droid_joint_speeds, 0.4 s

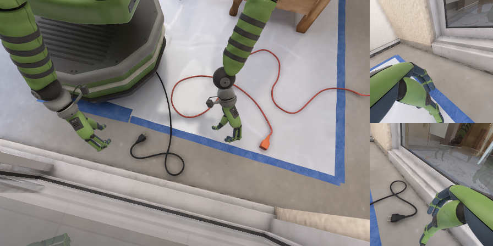R joints -61 94 -28 102 -18 -40 53, 440 209 136, -15 23 -96, 84 54 0, 50, tips 15 9 146, 23 73 143, 6 73 143. L joints 106 71 38 108 -8 -34 -38, 309 656 87, 24 -14 -96, -50 -87 0, 57, tips 15 -5 146, 23 -77 144, 6 -77 144. Torso joints 12. Camera 592 535 882, -34 -4 -94, -23 97 4

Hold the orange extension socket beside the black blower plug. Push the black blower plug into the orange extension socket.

[0.22, 0.16, 0.13, -0.47, -0.47, 0.09, 0.12, 0.58, 0.000, 0.000, 0.000, 0.000, 0.000, 0.000, 0.000, 0.000, 0.000, 0.29, 0.25, 0.37, -0.64, -0.29, 0.72, 0.21, 0.52, 0.000, 0.000, 0.000, 0.000, 0.000, 0.000, 0.000, 0.000, 0.000, 0.001]
